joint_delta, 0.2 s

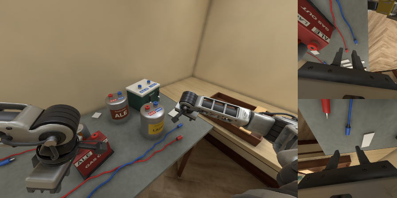R joints 30 64 -38 114 -143 94 -82, 434 -409 98, 29 -41 -86, 88 47 7, 50. L joints 111 26 -113 125 -82 90 -17, 317 145 175, 2 37 -93, -94 32 11, 28. Torso joints 448. Base. Camera 121 -36 520, 76 -33 -56, -40 -92 0

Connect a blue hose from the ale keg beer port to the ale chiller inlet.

R507477487491483506504493 L465529431529449488652500 B500500500
